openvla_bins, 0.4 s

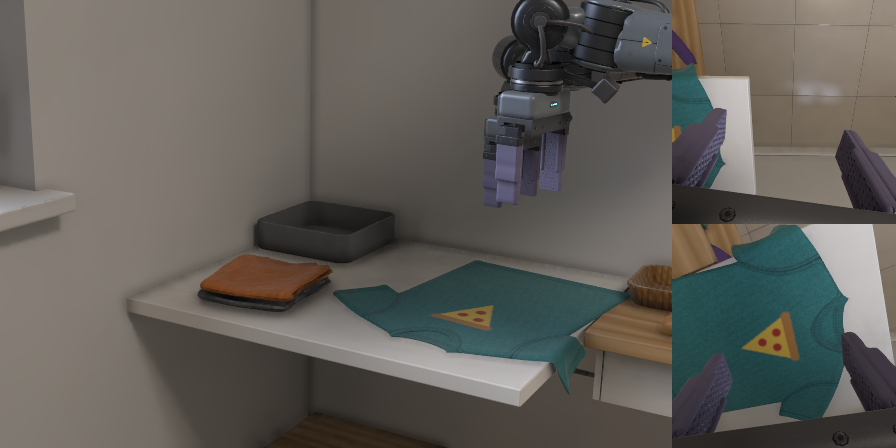R 274 -48 1613, -2 97 25, -65 18 -74, 94. L 246 -47 1304, -1 97 25, -65 18 -74, 94. Base. Camera 603, 1 -97 -26

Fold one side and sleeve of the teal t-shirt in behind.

133 113 169 127 174 140 220 108 123 171 128 175 140 225 128 128 128
